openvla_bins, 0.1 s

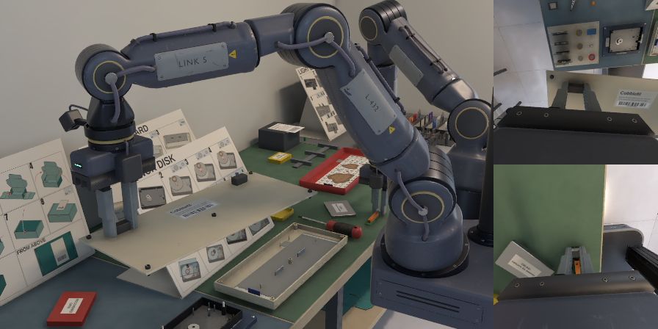R 371 124 1799, 2 94 35, 85 17 -50, 13. L -184 86 935, 3 94 34, 68 -27 68, 27. Base. Camera 754, -2 -94 -34

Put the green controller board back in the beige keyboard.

128 122 126 128 128 128 0 128 128 128 128 128 128 2 128 128 128
